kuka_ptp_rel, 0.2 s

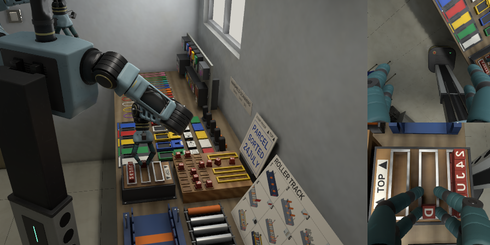R joints 27 47 -70 109 -125 100 114, 247 -231 50, -39 -24 -89, -58 81 3, 13, tips 19 -15 131, 19 15 131, -19 16 131, -19 -16 131. L joints 138 61 -109 123 -58 98 -29, 352 214 464, 0 0 -100, 0 -100 0, 112, tips 19 66 131, 19 -66 131, -19 -66 131, -19 66 131. Torso joints 890. Base. Camera -768 -871 911, 79 36 -49, 42 -91 2

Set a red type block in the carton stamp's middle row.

R: PTP_REL {A1 -0.01, A2 -0.27, A3 -0.23, A4 -0.12, A5 -0.51, A6 0.14, A7 0.38}
R: GRIP(13.7)
